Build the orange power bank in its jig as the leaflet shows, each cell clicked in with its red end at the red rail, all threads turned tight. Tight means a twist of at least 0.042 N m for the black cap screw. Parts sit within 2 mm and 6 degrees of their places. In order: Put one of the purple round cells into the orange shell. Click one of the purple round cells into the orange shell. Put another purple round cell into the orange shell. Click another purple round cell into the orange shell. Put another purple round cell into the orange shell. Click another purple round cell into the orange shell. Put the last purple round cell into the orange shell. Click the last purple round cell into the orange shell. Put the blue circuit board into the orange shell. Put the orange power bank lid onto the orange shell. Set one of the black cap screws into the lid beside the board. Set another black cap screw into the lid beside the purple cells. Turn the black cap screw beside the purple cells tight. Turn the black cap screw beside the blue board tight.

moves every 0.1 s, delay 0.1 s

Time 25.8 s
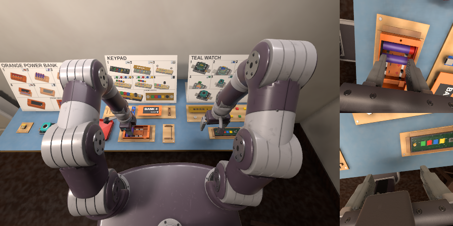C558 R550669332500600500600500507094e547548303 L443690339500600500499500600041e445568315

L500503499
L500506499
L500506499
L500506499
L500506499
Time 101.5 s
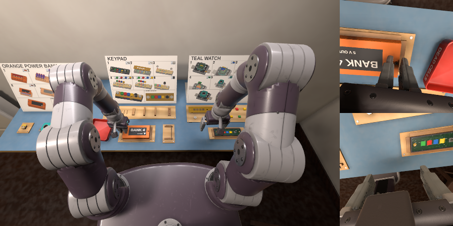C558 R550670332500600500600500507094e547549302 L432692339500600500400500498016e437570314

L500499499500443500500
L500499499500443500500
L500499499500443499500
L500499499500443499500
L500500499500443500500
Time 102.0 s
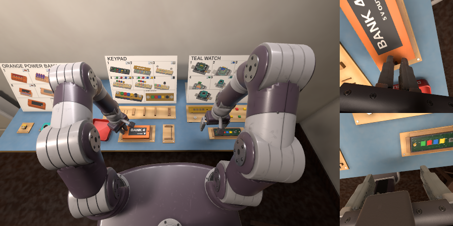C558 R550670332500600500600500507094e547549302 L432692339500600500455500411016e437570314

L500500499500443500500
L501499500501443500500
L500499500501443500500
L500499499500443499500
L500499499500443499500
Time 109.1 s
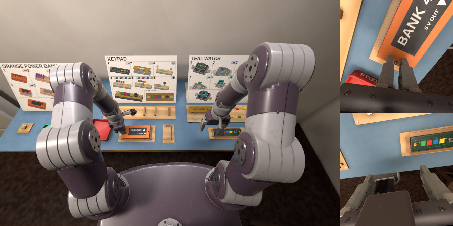C558 R550670332500600500600500507094e547549302 L432692339500600499539499408016e437570314

L500499499501443500500
L500499499500443500500
L500500499500456500500
L500500499500480500500
L500499499500495500485
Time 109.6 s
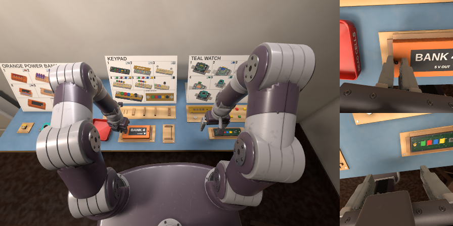C558 R550670332500600500600500507094e547549302 L432692338500600500599500484016e437570314

hold
hold
hold
L500499500500514500500
L500499500500537500500
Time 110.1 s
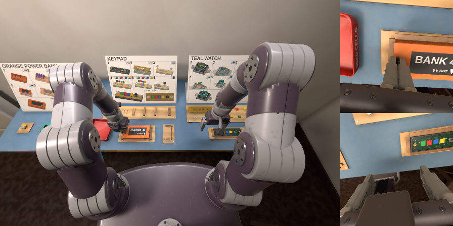C558 R550670332500600500600500507094e547549302 L432692338500600500599500486006e437570314

L500499499501552500500
L500499499501556500500
L500499499500556500500
L500499499500557501500
L500499499500557501500
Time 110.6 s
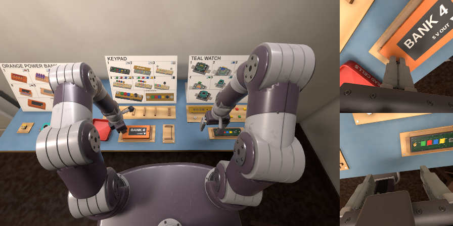C558 R550670332500600500600500507094e548549302 L432693339500600500544500410006e437570314

L501499499500557500500
L501499499500557500500
L500499499500557500500
L500499498500557501500
L500499498500557501500
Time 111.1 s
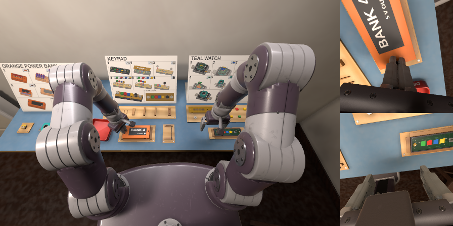C558 R550670332500600500600500507094e548549302 L432693339501600501441501419006e437571314

L500499498499557501500
L500499498499557501500
L500499498500557500500
L500499498500557500500
L499499499500557501500
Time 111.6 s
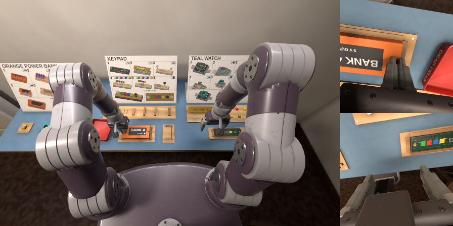C558 R550670332500600500600500507094e547549302 L432693339501600501401501515006e437571314

L499499499500557501500
L500499499500557501500
L500499499500558501500
L500499499500558501500
L500499499500557500500
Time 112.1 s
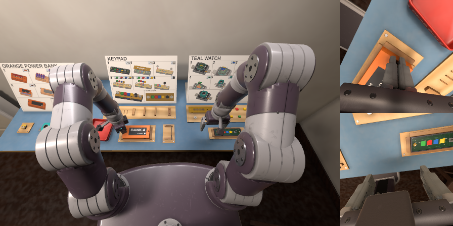C558 R550670332500600500600500507094e548549302 L432693339500600500467500594006e437571314

L500499499500557500500
L500499499500557500500
L501499498501557500500
L501499498501557500500
L500499498500545501500
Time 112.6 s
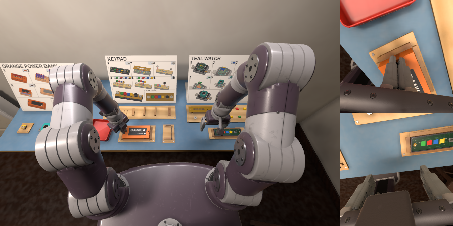C558 R550670332500600500600500507094e547549302 L432693339501600500568499574006e437571314

L499499499500521501500
L500499499500505500500
L500499499
hold
hold
L500499499500500500513
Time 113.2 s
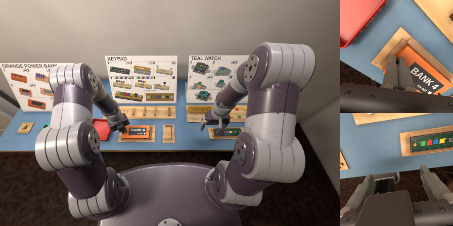C558 R550670332500600500600500507094e547549302 L432693338500600500586500550006e437571314

hold
hold
hold
L500497499
L500493499
L501492499500491500500
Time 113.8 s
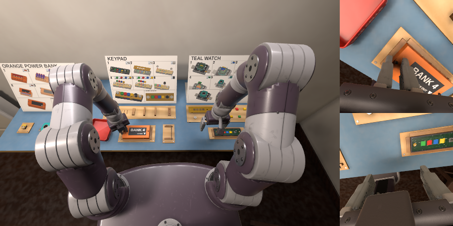C558 R550670332500600500600500507094e548549302 L432692338500600500586500550019e437570313

L503493499500475500500
L507494500500461500500
L511495500500451499500
L513495499500446499500
L513496499500444500500
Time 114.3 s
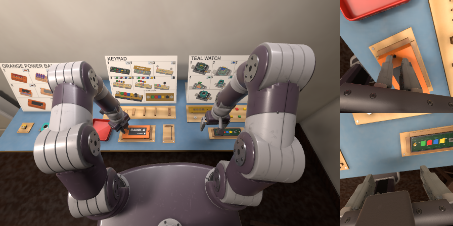C558 R550670332500600500600500507094e548549302 L435689339500600500548500588019e440568312

L513497499500444500500
L514498499500444499500
L514498499500444499500
L514498499500444499500
L513498499500444499500
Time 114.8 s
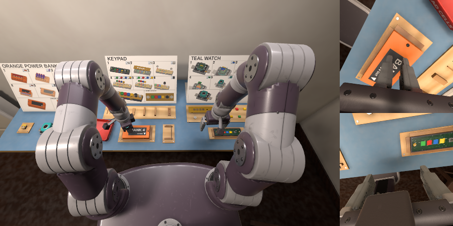C558 R550670332500600500600500507094e547549302 L443688338500600500447500585019e445566312

L513499498500444499500
L514499498500444499500
L514499499500444499500
L514499499500444499500
L514500498500444499500
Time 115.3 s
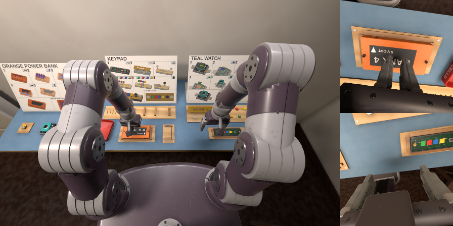C558 R550670332500600500600500507094e547549302 L450687338500600500400500495019e450566312

L514500498500444499500
L513500499500444499500
L513500499500444499500
L514500499500444499500
L514501499500444499500
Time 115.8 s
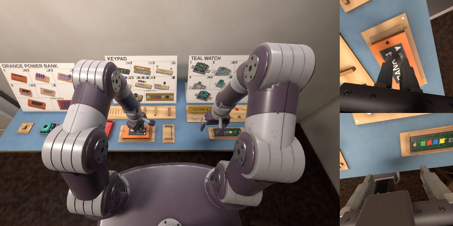C558 R550670332500600500600500507094e547549302 L457688338500600500456500410019e455566312

L513502499500444499500
L513502499500444499500
L513503499500444499500
L510504499500449500500
L507504499500458500500
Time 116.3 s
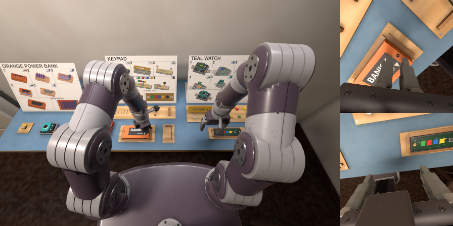C558 R550670332500600500600500507094e547549302 L465689338500600500557499418019e460568313

L503505499501472500500
L501505499501488500500
L500503499
L500501499
hold
